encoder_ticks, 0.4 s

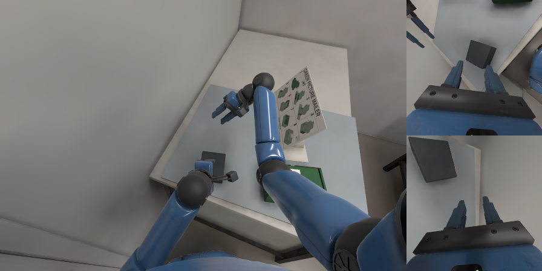R joints 7 35 78 43 -109 22, 634 -144 255, 5 64 -76, 20 74 64, 40. L joints -49 -2 131 -14 -90 122, 402 -73 250, 58 -30 -75, -77 10 -63, 50. Torso joints 826. Base. Camera 103 -11 863, 59 -7 -80, -12 -99 0
2132,2450,2934,2536,806,2296,40,1490,2024,3543,1886,1019,3435,50,826,0,0,2048

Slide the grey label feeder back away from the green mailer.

2132,2449,2935,2537,806,2296,40,1490,2025,3542,1886,1018,3435,50,789,0,0,2048
